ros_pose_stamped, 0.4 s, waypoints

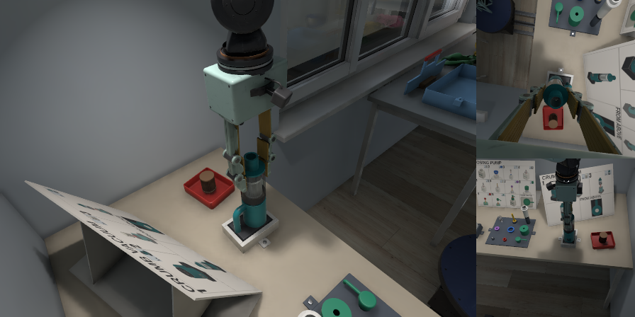R 799 -552 190, 0 0 -100, 100 2 0, 56. Camera 1076 -194 608, -43 -64 -64, -79 61 -8
pose: {position: {x: 0.7994, y: -0.5520, z: 0.1900}, orientation: {x: 0.698, y: 0.716, z: 0.001, w: 0.001}}
gripper: {position: 0.0565}

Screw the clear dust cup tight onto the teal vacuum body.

pose: {position: {x: 0.7994, y: -0.5520, z: 0.1890}, orientation: {x: 0.897, y: 0.442, z: 0.000, w: 0.001}}
gripper: {position: 0.0444}
